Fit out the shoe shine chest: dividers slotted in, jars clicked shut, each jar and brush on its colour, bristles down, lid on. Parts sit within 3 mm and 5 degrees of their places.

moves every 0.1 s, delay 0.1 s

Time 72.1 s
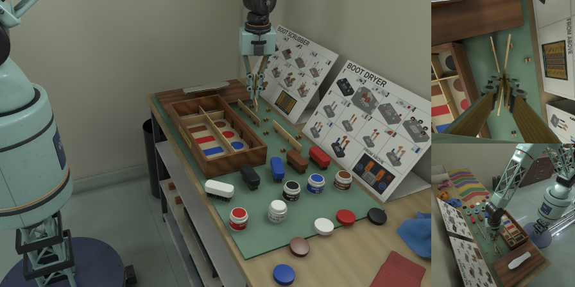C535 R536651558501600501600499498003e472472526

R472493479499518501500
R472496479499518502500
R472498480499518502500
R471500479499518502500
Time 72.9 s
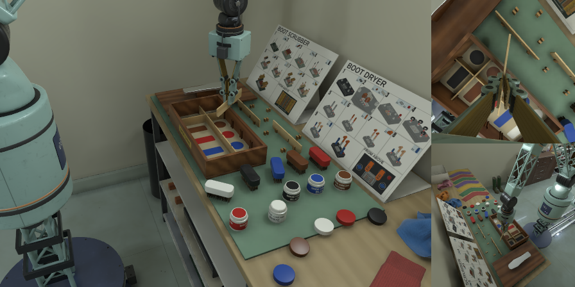C535 R511649539502600501583499445003e463458517

R472500479499518502500
R472500480499517502500
R474500481499516502500
R479500485499513501500
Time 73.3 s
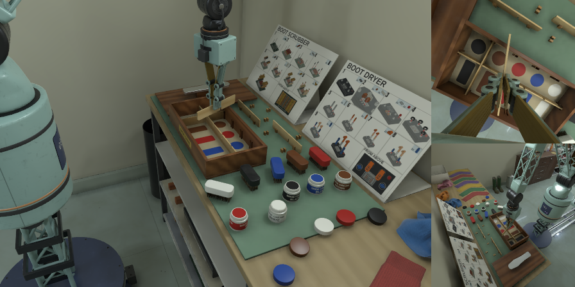C535 R499649530501600500566500425003e460454513

R486501489500509501500
R493500495
hold
R500500500499500501500
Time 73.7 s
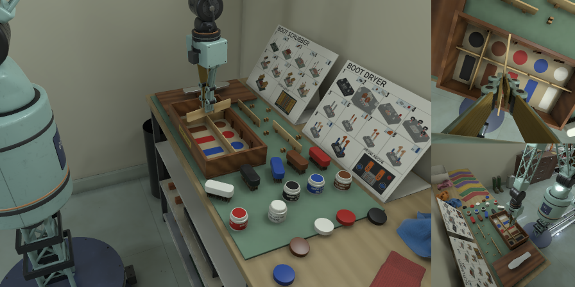C535 R495649527500600501560500420003e460453512

hold
hold
R500503501
R500507501
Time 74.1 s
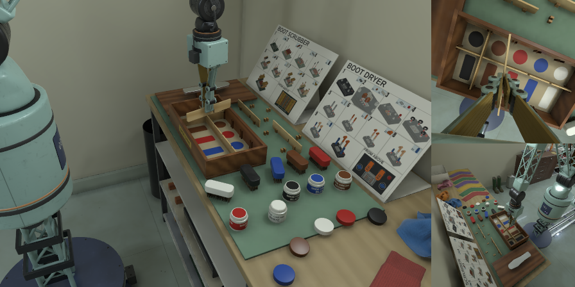C535 R495650527500600500560500420003e460453513

R500511500
R500514500500501500500
R500513500500507500500
R499511501500512500500
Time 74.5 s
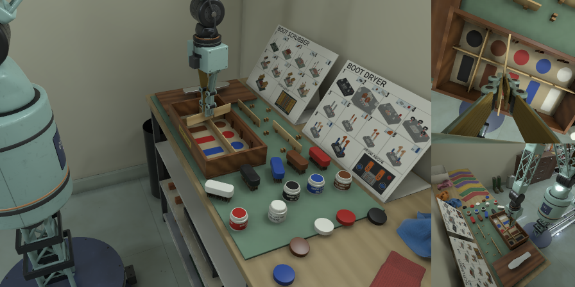C535 R495655528500600500556500417003e464457514

R499510501500515500500
R500511501500515500500
R500512500500509500500
R500513500
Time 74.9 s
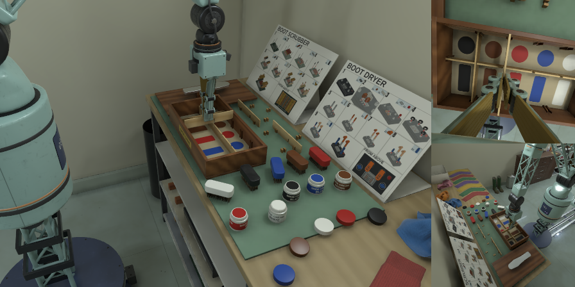C535 R495660528500600500539500408003e467461516

R500516500
R500517500
R500515500
R500513500
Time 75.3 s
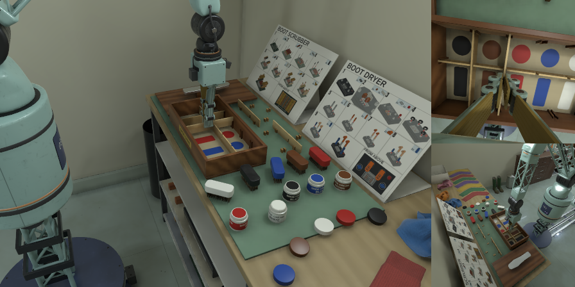C535 R495667528499600500539500408003e472467518

R500507500
hold
hold
hold
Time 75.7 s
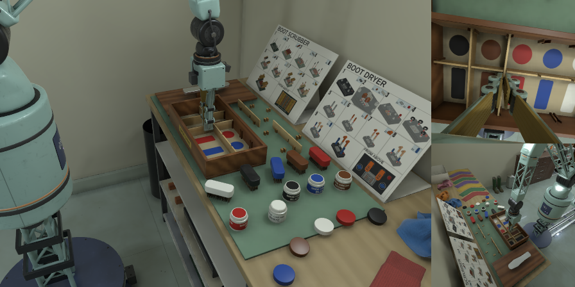C535 R495669528499600500539500408003e473469518

hold
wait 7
R500500500500500500518
hold
hold
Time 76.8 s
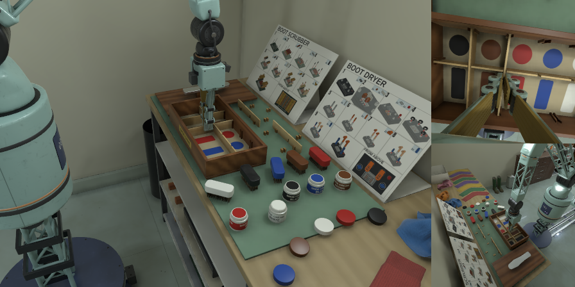C535 R495669528500600500539500408013e473469518

hold
hold
hold
R500490500
R501479500500501500500
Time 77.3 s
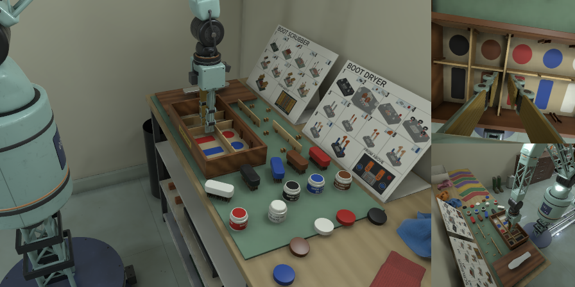C535 R495669528499600500539500408024e472467518

R502472501500506500500
R504473504500511500500
R509478509500515500500
R513483512500518500500
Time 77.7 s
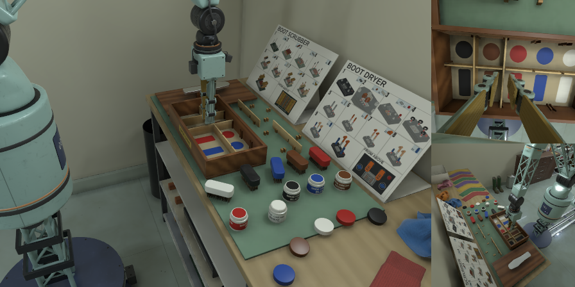C535 R496657529500600500528500404024e465459516

R517489515500519501500
R517493516500518501500
R518495517500518500500
R518496517500518499500
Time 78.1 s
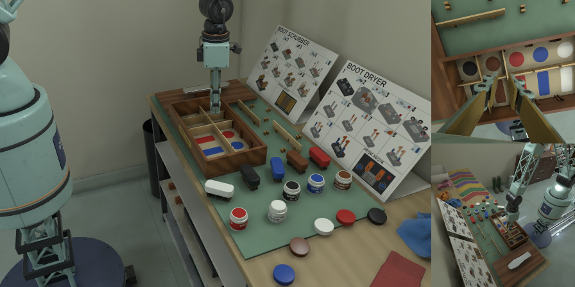C535 R503652536499600500500500400024e464458518

R518497517500518499500
R519498517501518499500
R519498517501518499500
R519499517501518499500
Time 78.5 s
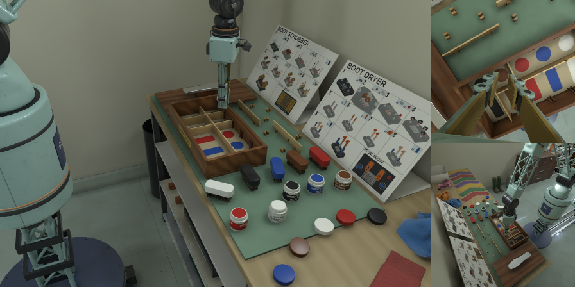C535 R511651543499600499472499404024e465461521

R518500517500518499500
R518500517500518499500
R518500517501518499500
R518502516501518499500
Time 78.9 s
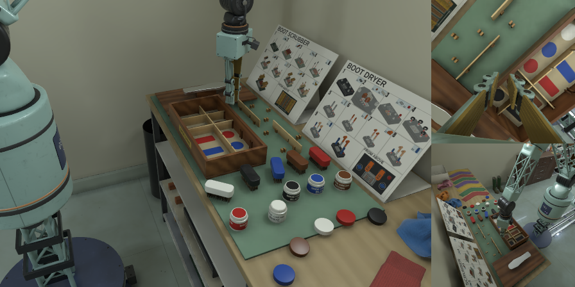C535 R519651551499600499446499416024e467465524

R519503516501518499500
R518504517501518499500
R518504517501518499500
R517507516501518499500
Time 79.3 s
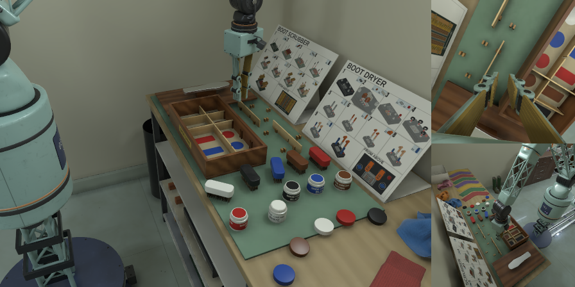C535 R527652558499600499425499434024e470470528

R516511515501518499500
R513513512500517499500
R508513508500513499500
R504510504501509498500
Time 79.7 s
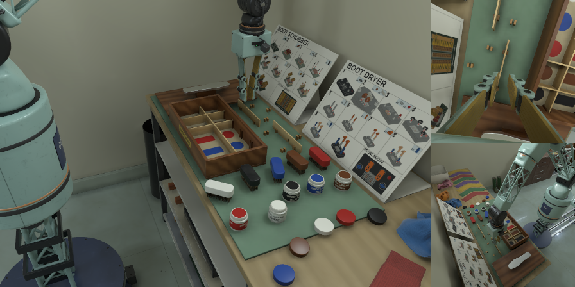C535 R533657564499600499410498456024e474477532

R501505501
hold
R500500500
R500500500500500500500
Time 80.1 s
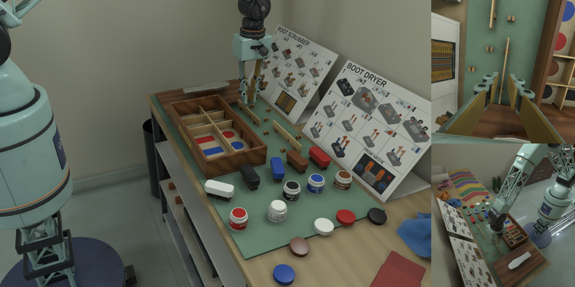C535 R534659564500600500408500461024e474478532

hold
R500501500
R500506500
R500513500
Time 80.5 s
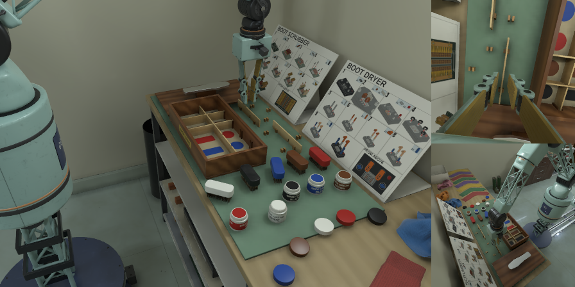C535 R534659564500600500408500461024e474478532

R500521500
R500525500
R500522500
R500515500
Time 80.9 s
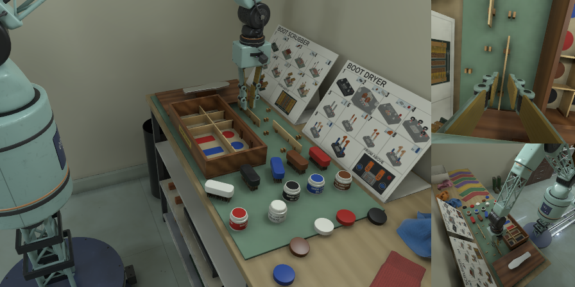C535 R534669564500600500408500461024e478485534

R500506500
hold
hold
hold
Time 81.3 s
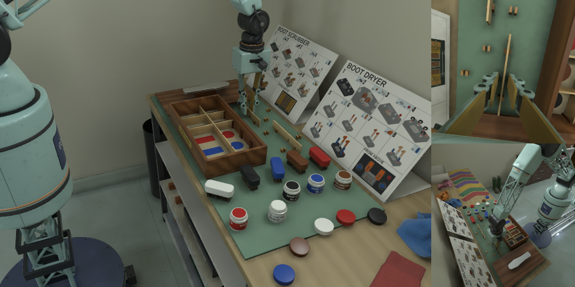C535 R534671564500600500408500461024e479486534

R500500500500500500476
hold
hold
hold
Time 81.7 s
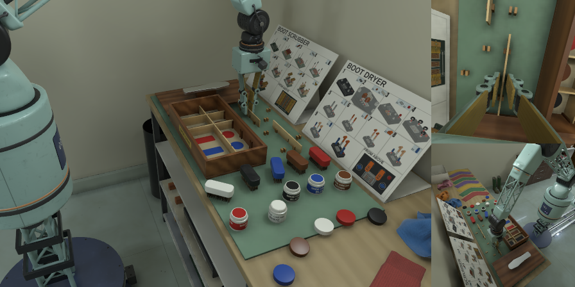C535 R534671564500600500408500461004e479486534

hold
hold
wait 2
R500491500500498500500
R500482500500496500500
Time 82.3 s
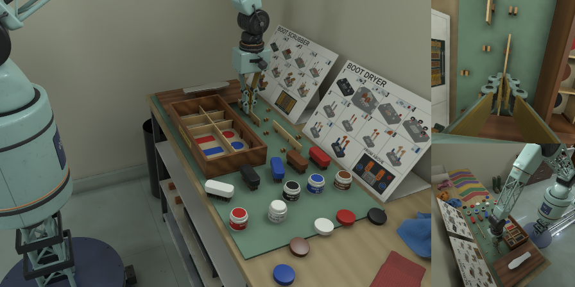C535 R534671564500600500408500461003e478485534

R499472498500491500500
R498467496500484500500
R494466491500482500500
R491469486500482501500
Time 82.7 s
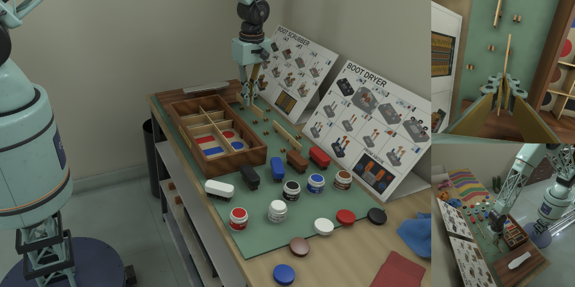C535 R533658563501600500416501446003e472475530

R488477480499482501500
R485485474499482501500
R483493470499482501500
R482497469499482501500
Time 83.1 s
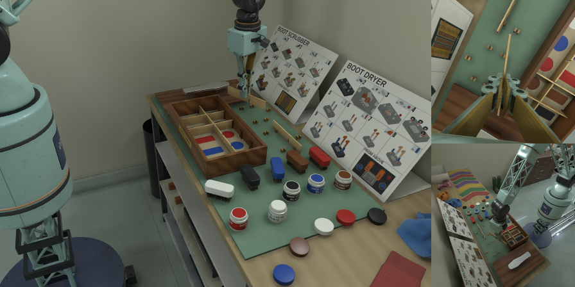C535 R527649554501600501434502425003e468465523

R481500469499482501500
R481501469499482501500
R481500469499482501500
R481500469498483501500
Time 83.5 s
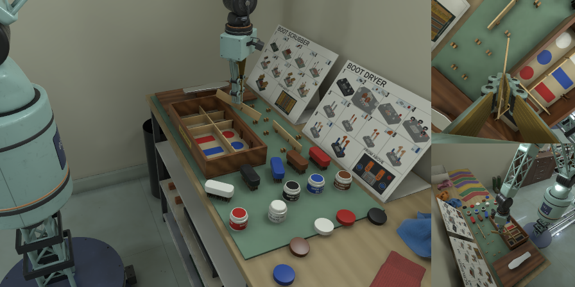C535 R519649540501600501458502409003e466460515

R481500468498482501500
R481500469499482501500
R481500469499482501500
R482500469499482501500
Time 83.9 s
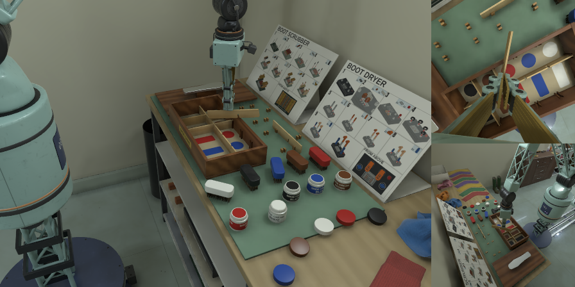C535 R511649526501600501484502401000e465456507

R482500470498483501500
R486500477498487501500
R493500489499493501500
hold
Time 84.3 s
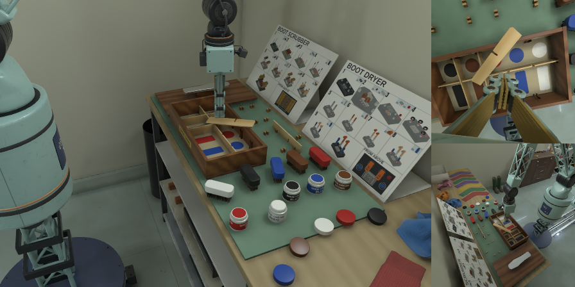C535 R504649515501600501507501400000e465454501

hold
R501500502501503498540
R502500504502506496540
R504500508502509494540
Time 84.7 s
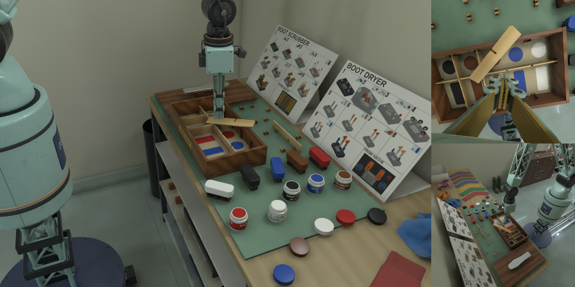C535 R505649515503600502505502400000e464453502

R505501511503512492540
R505502511504514491529
R506502511505515491500
R506504512506515492500
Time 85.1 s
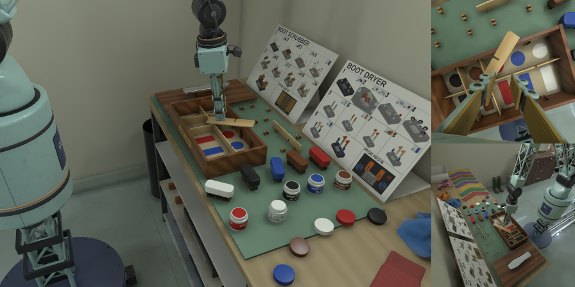C535 R507650519515599505486507401044e463453505

R505505511507515493500
R504507510508514495500
R503509507508513496500
R501508504506511496500
